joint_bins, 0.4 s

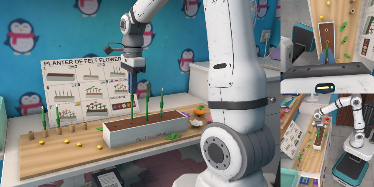R joints 60 9 113 0 58 -85, 278 -379 206, 1 0 -100, 42 -91 0, 6. Torso joints 395. Base. Camera 269 420 454, -2 -95 -31, -100 2 1

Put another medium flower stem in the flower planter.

129 129 129 128 126 127 14 128 128 128 128
